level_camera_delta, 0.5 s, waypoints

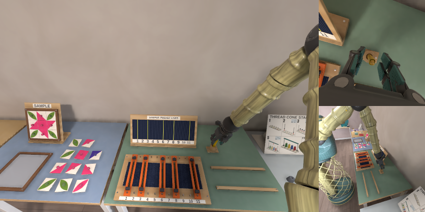R 390 726 598, 0 95 30, 100 1 -4, 46. Base. Camera 833, 0 59 81, 100 0 0

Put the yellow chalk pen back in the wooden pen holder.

R496409441500500499500
